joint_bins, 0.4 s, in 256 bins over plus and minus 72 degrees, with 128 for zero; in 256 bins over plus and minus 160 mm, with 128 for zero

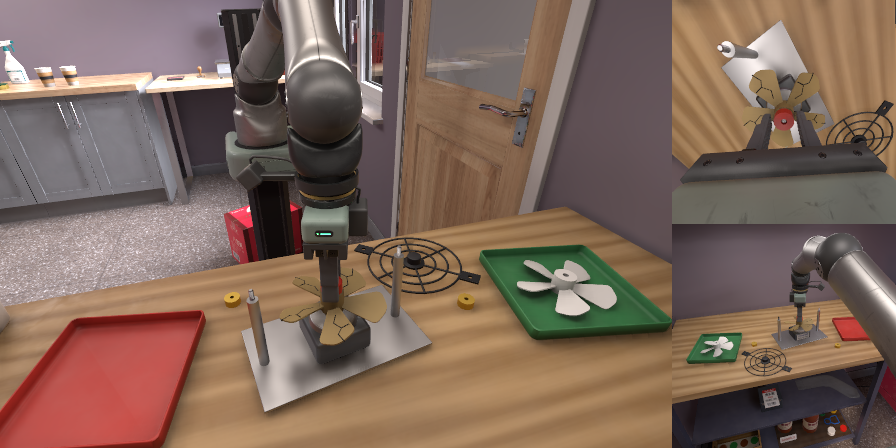R joints -12 59 -23 56 21 69 101, 725 21 960, 0 0 -100, -95 32 0, 36. Torso joints 561. Base. Camera 1082 -63 1258, -84 22 -50, 27 96 -3

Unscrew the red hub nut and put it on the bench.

125 129 120 128 136 130 172 0 128 128 128 128
